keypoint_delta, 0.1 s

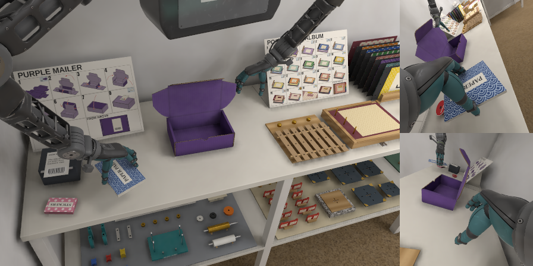R 230 788 1163, -15 95 -26, -98 -18 -8, 83, tips 15 -2 125, 21 95 126, 4 96 126, -12 97 122. L -238 822 733, 4 100 5, -77 6 -63, 96, tips 16 10 124, 21 -104 125, 4 -103 125, -12 -103 121. Base. Camera 908, 2 66 75, 100 -3 0

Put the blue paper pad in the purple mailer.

R500500500504501500496499500t500500500i500500500m500500500r500500500 L512490510523502510482493517t499464503i500520504m501515500r501506501 B500500500
